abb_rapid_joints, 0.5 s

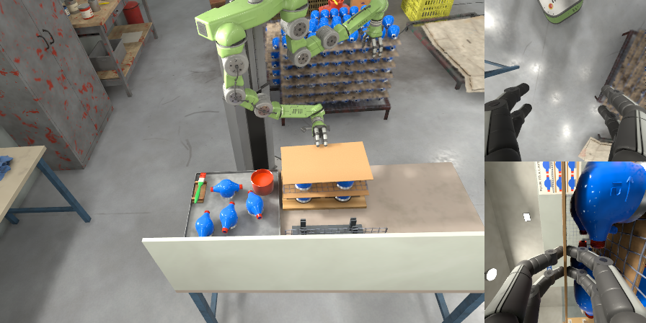R joints -57 -9 45 39 50 126 61, 471 -46 223, 71 -70 -2, -2 1 -100, 0, tips 18 -6 146, 18 7 146, -18 6 145, -18 -7 145. L joints 68 8 86 20 64 -152 -35, 262 645 343, 1 -1 -100, -87 50 -1, 111, tips 18 64 147, 18 -64 146, -18 -64 147, -18 64 147. Torso joints 776. Base. Camera 1169 -1001 1396, -57 39 -73, 66 74 -12
T_ROB_R: MoveAbsJ [-57.1,-8.9,45.3,38.6,49.6,126.0,60.8], vmax, fine, tool0;
T_ROB_R: g_MoveTo 0.0;
T_ROB_R: Set_thumb [18.2,-6.1,145.7];
T_ROB_R: Set_index [18.4,6.6,146.0];
T_ROB_R: Set_middle [-18.4,6.5,145.4];
T_ROB_R: Set_ring [-18.4,-6.5,145.3];
T_ROB_L: MoveAbsJ [68.1,7.9,86.3,20.1,64.0,-152.0,-34.5], vmax, fine, tool0;
T_ROB_L: g_MoveTo 111.4;
T_ROB_L: Set_thumb [18.1,63.6,146.6];
T_ROB_L: Set_index [18.4,-63.8,146.4];
T_ROB_L: Set_middle [-18.4,-63.7,146.8];
T_ROB_L: Set_ring [-18.4,63.8,146.7];
Set_torso [775.7];
Set_base [0.0,0.0,0.0];

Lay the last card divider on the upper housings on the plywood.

T_ROB_R: MoveAbsJ [-57.2,-5.6,41.4,35.9,49.9,126.4,64.2], vmax, fine, tool0;
T_ROB_R: Set_thumb [18.2,26.3,122.2];
T_ROB_R: Set_index [18.4,-39.4,104.0];
T_ROB_R: Set_middle [-18.4,-33.5,114.3];
T_ROB_R: Set_ring [-18.4,33.5,115.8];
T_ROB_L: MoveAbsJ [68.1,7.8,86.3,20.1,64.0,-152.0,-34.5], vmax, fine, tool0;
T_ROB_L: g_MoveTo 111.7;
T_ROB_L: Set_thumb [18.0,63.8,146.5];
T_ROB_L: Set_index [18.4,-64.2,146.4];
T_ROB_L: Set_middle [-18.4,-64.0,146.7];
T_ROB_L: Set_ring [-18.4,64.1,146.6];
